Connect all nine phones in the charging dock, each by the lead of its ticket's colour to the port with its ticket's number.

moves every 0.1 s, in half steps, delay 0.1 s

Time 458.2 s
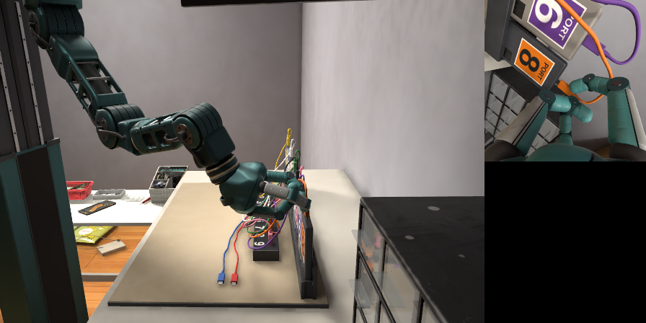C516 R527566402592538493539408501024t500530607i514508635m486508636e433535451

R500514500
R500516500
R502516500
R500518500
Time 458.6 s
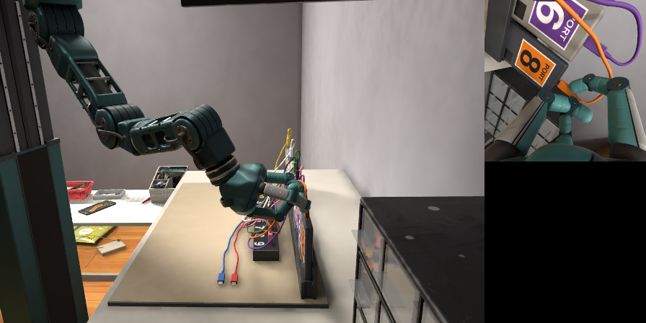C516 R527567402592538493538408501024t500530607i514508635m486508636e433535451

R500518500
hold
hold
R500508500t500499501i485491488m515491488
R500504500
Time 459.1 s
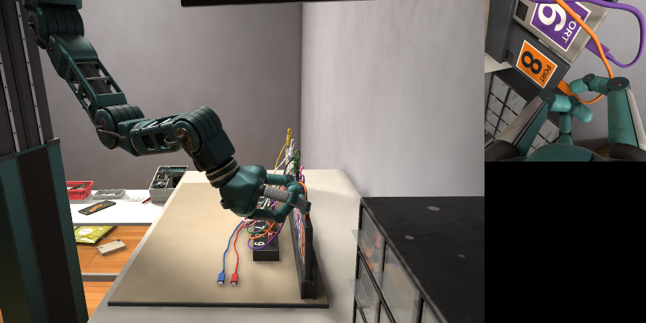C516 R527568402592538493538408501024t500530607i514508635m486508636e433535451

R500502500
hold
R500502500
Ri490494493m510494493
